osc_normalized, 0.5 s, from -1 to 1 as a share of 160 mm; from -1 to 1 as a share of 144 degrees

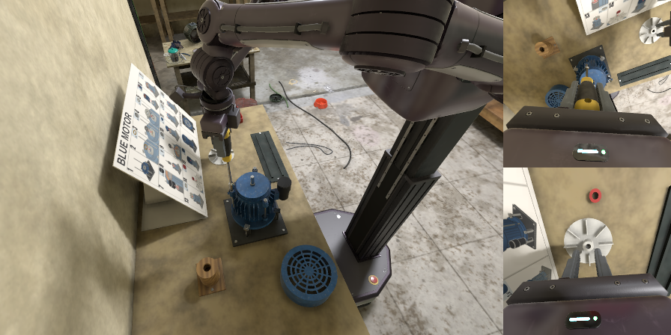R 535 -337 65, 1 0 -100, -100 1 -1, 26. L 541 -6 365, 0 -1 -100, -45 -89 0, 32. Base. Camera 577 473 821, -14 -65 -75, -97 25 -3

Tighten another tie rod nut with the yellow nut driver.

[0.000, 0.000, 0.000, 0.000, 0.000, 0.000, 0.53, 0.001, 0.008, -0.046, 0.001, -0.001, 0.086, 1.00, 0.000, 0.000, 0.000]
